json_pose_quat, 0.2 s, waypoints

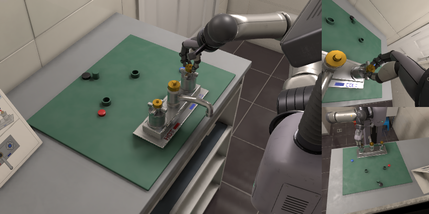R 381 -281 124, 0 1 -100, 79 -61 -1, 17, tips 12 25 104, 20 55 105, 5 53 105, -8 36 47. Camera 148 544 815, 26 -66 -71, -93 -37 1
{"arm": {"position": [0.381, -0.281, 0.124], "rotation": [0.006, -0.897, -0.442, -0.001], "gripper": 0.017, "thumb": [0.012, 0.025, 0.104], "index": [0.020, 0.055, 0.105], "middle": [0.005, 0.053, 0.105], "ring": [-0.008, 0.036, 0.047]}}

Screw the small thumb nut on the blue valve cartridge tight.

{"arm": {"position": [0.381, -0.278, 0.124], "rotation": [-0.001, -0.997, 0.079, -0.001], "gripper": 0.003, "thumb": [0.015, 0.042, 0.098], "index": [0.019, 0.046, 0.102], "middle": [0.005, 0.046, 0.102]}}
